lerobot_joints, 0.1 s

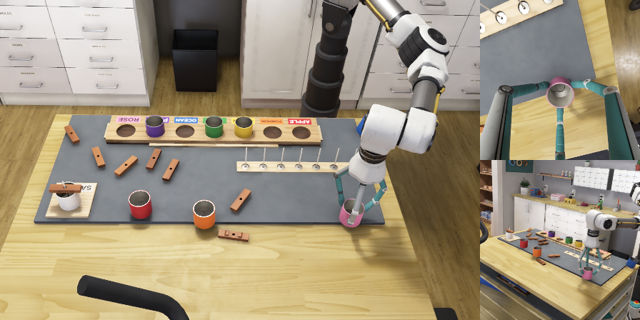R joints 71 15 82 66 -68 -94 -66, 399 -695 909, 0 0 -100, 97 -24 0, 51, tips 0 -32 199, 28 16 200, -28 16 199. Torso joints 418. Base. Camera 533 -1451 1818, -37 58 -72, 82 57 3
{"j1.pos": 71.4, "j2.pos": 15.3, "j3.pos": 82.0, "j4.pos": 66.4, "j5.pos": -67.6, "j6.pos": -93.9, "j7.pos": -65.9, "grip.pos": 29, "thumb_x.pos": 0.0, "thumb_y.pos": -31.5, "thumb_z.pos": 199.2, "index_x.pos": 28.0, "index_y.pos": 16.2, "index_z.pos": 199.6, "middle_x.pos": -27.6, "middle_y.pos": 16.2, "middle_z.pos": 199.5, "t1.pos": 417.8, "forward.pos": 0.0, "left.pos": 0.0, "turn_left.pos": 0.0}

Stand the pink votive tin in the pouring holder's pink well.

{"j1.pos": 71.7, "j2.pos": 15.4, "j3.pos": 81.7, "j4.pos": 66.4, "j5.pos": -67.8, "j6.pos": -94.3, "j7.pos": -65.9, "grip.pos": 21, "thumb_x.pos": 0.0, "thumb_y.pos": -28.3, "thumb_z.pos": 198.5, "index_x.pos": 23.2, "index_y.pos": 13.2, "index_z.pos": 198.6, "middle_x.pos": -22.7, "middle_y.pos": 13.3, "middle_z.pos": 198.6, "t1.pos": 417.8, "forward.pos": -0.1, "left.pos": -0.1, "turn_left.pos": 0.0}
